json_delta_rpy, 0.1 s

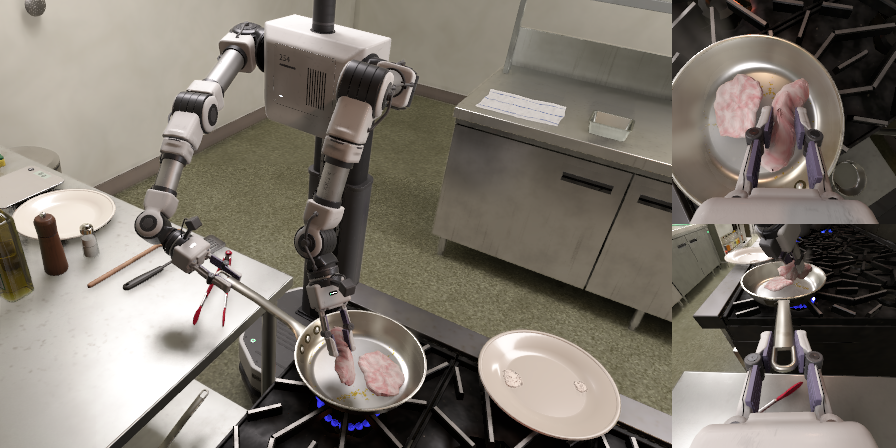R 637 181 128, -11 95 -30, 99 12 0, 26. L 635 478 112, 30 56 -78, 87 -49 -2, 26. Camera 1325 843 917, -72 -42 -55, -55 83 8

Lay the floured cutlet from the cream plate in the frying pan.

{"right": {"position": {"x": 0.0, "y": -0.2, "z": 0.0}, "grip": 0.17}, "left": {"position": {"x": 0.0, "y": -0.2, "z": -11.1}, "grip": 0.26}}
